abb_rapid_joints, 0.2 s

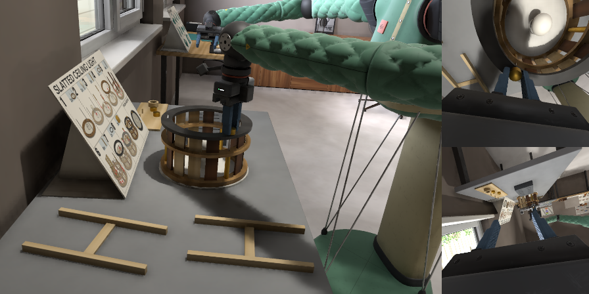R joints 53 81 -63 94 -29 67 90, 702 -524 973, 15 89 -42, -99 17 1, 66. L joints 76 64 -82 117 82 -89 -165, 674 336 919, 0 0 -100, -62 -79 0, 25. Torso joints 660. Camera 791 1214 1259, -10 -91 -41, -99 8 8
T_ROB_R: MoveAbsJ [53.2,81.1,-63.3,93.6,-29.4,66.6,90.3], vmax, fine, tool0;
T_ROB_R: g_MoveTo 66.3;
T_ROB_L: MoveAbsJ [75.6,63.9,-81.6,117.0,81.8,-88.6,-165.4], vmax, fine, tool0;
T_ROB_L: g_MoveTo 24.8;
Set_torso [660.0];

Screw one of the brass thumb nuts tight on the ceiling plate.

T_ROB_L: MoveAbsJ [75.6,63.7,-81.5,116.8,82.3,-88.9,-165.6], vmax, fine, tool0;
T_ROB_L: g_MoveTo 39.8;
